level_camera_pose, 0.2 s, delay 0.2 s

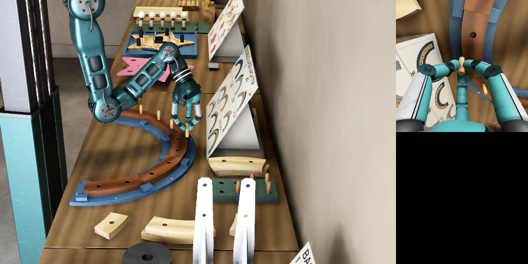R -20 835 1699, 1 100 -1, -79 2 61, 8, tips 0 -13 152, 9 5 153, -11 6 152. Base. Camera 1788, 1 45 89, 100 -2 0
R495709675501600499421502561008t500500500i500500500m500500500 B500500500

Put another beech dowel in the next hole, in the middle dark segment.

R487713685500600500419500559000t500505498i493496496m506496496
